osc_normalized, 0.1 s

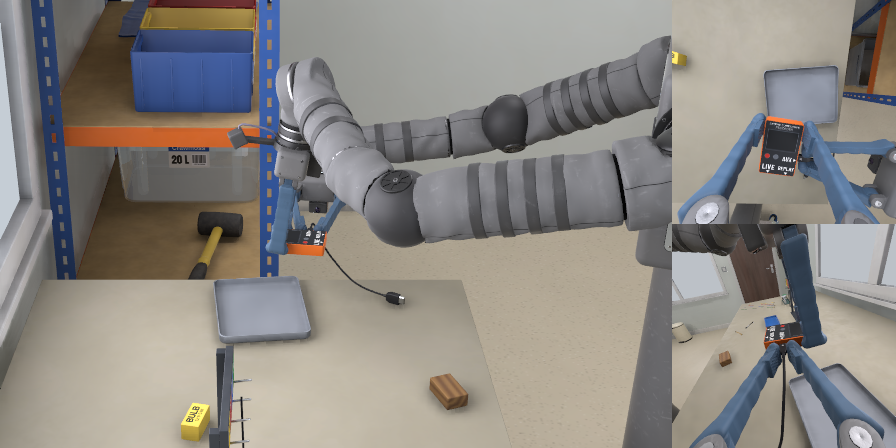R 615 2 158, -22 96 -17, 98 22 0, 9. L 647 57 175, 14 4 -99, 22 -97 -1, 54. Camera 99 1552 984, 26 -86 -44, -95 -30 3

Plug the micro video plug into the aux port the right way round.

[-0.002, -0.003, 0.002, 0.000, 0.000, 0.000, 1.00, 0.000, 0.000, 0.000, 0.000, 0.000, 0.000, 0.33]
